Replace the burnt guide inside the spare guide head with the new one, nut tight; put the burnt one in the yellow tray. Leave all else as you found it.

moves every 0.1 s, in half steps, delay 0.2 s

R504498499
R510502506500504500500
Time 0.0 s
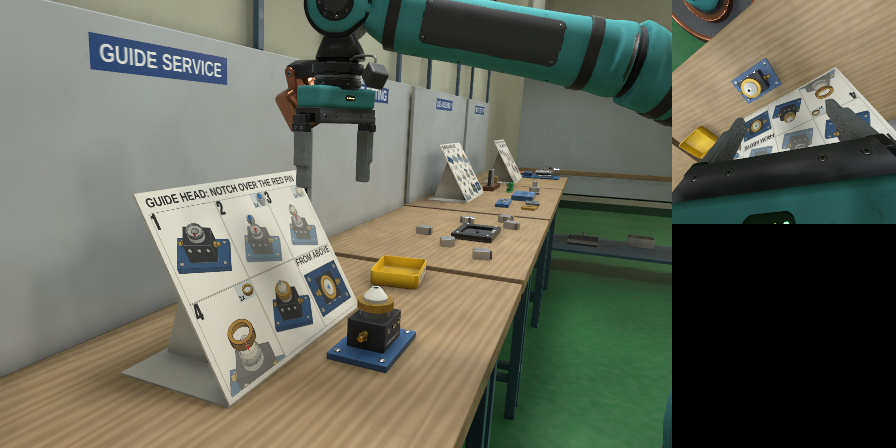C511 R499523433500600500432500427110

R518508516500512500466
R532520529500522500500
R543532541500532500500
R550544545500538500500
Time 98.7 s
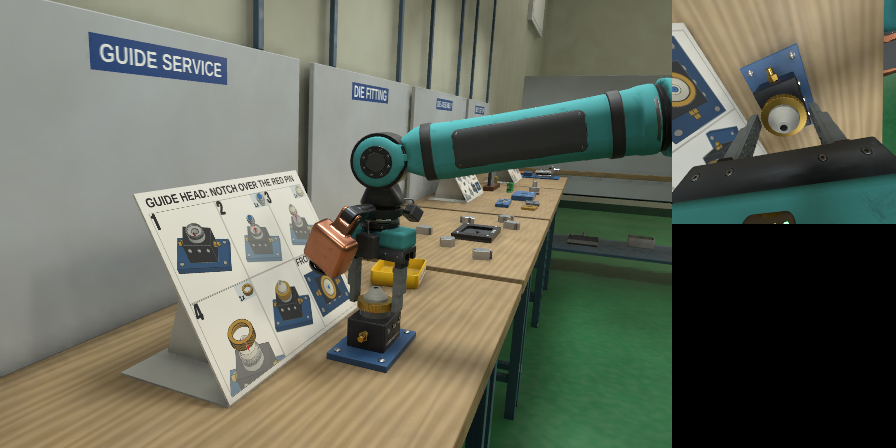C511 R517574451500600500583500444067

R502496500500370500500
R502498500500370498500
R502498500500372498500
R502498500500380500500
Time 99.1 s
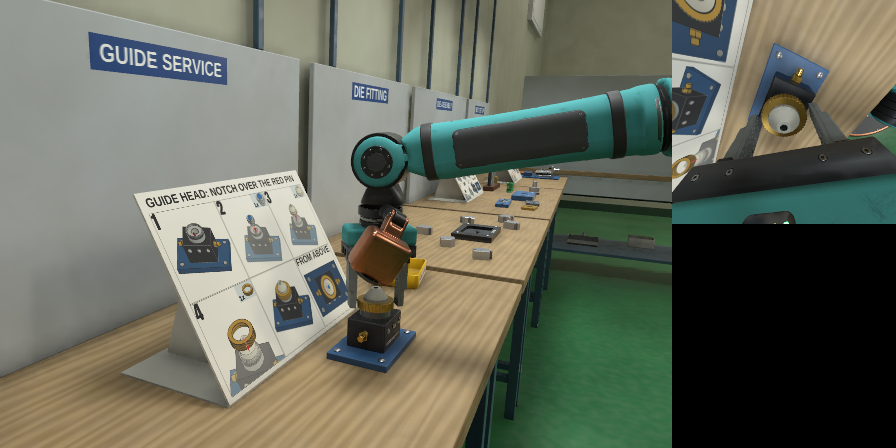C511 R517574451499600500598500520067

R502498500500416500500
R502498500500458500500
hold
R502498500500500500479
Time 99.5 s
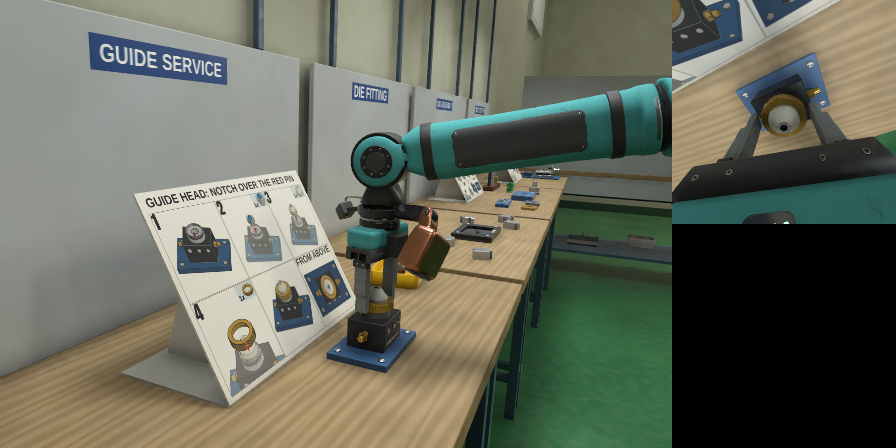C511 R517574451500600500560500580067

hold
hold
hold
hold
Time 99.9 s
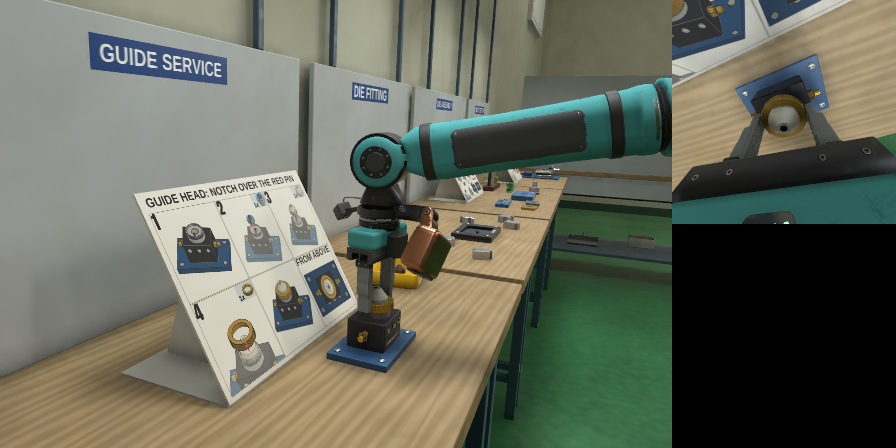C511 R517574451500600500556500583057

hold
R502496500500536500500
R502496500500574500500
R502498500500608500500
R502498500500620500500
R502498500500624500500
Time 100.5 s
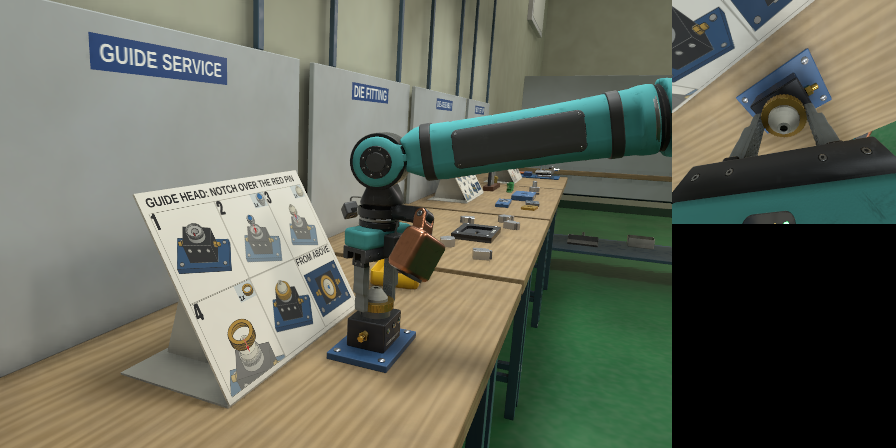C511 R517574451500600500571500571057

R502498500500626500500
R502498500500626500500
R502498500500626500500
R502498500500626500500
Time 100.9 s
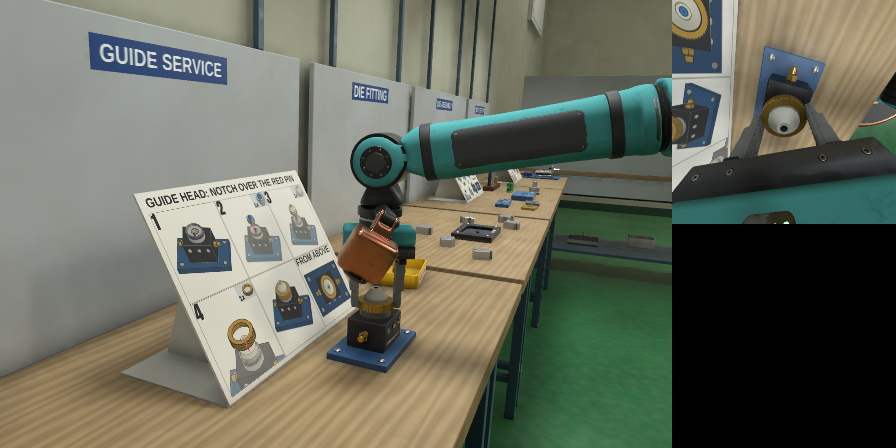C511 R517574451500600500600500494057

R502498500500626500500
R500498500500626500500
R500498500500626500500
R500498500500626500500
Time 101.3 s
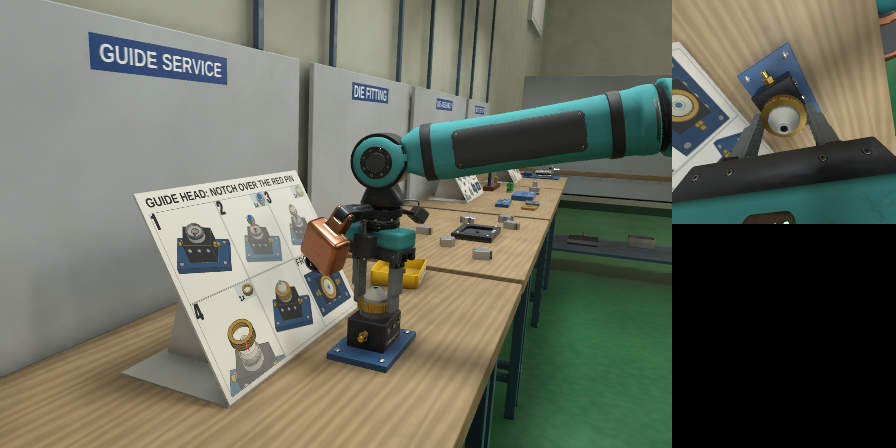C511 R517574451500600500567500426057

R500498500500626500500
R500498500500626500500
R500498500500624500500
R500498500500610500500
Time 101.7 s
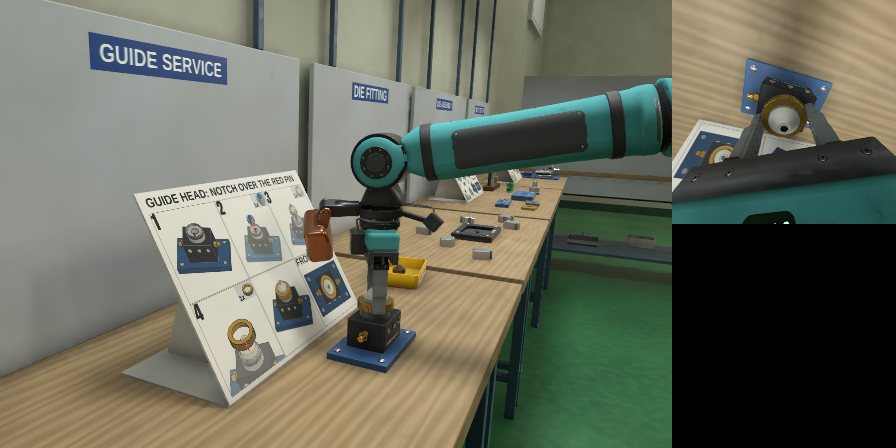C511 R517574451500600500496500400057

R500498500500592500500
R500496500500572500500
R500496500500560500500
R500496500500548500500
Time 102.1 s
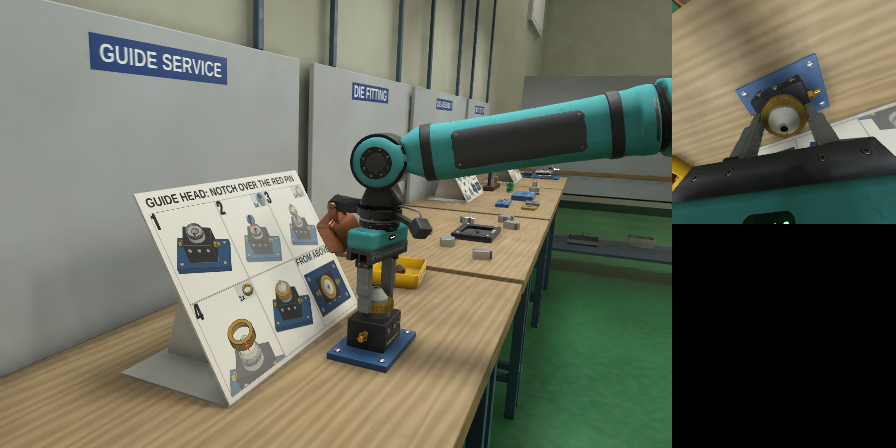C511 R517574451500600500441500419057

R502496500500538500500
R502498500500528502500
hold
hold
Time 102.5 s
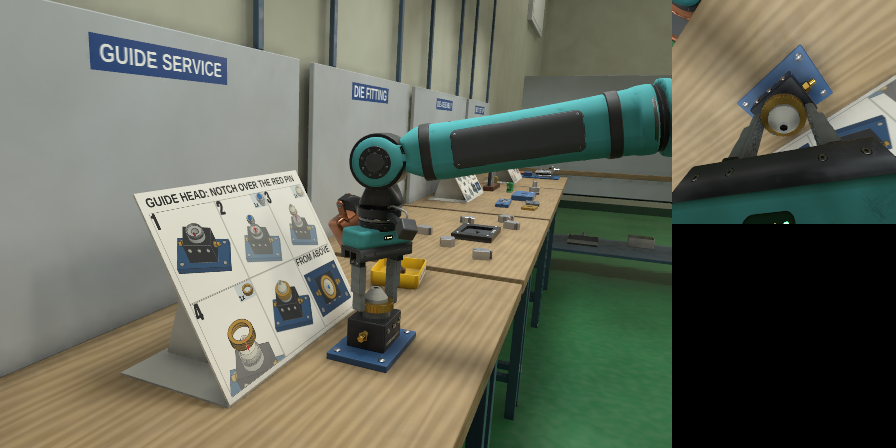C511 R517574451500600500421500439059

hold
R502498500500504500513
hold
hold
hold
